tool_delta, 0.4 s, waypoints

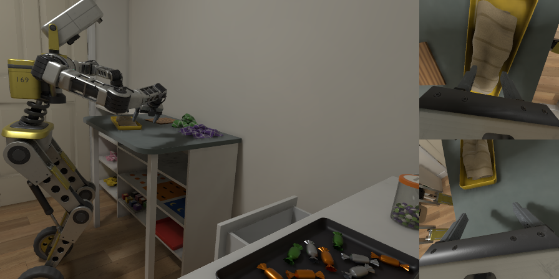R -319 263 1463, -42 77 49, 84 12 53, 100. L -497 259 1674, 18 98 9, -88 20 -43, 53. Base. Camera 1142, 2 23 97, 100 -7 0

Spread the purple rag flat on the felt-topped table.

R499500501 L500476449480500500511
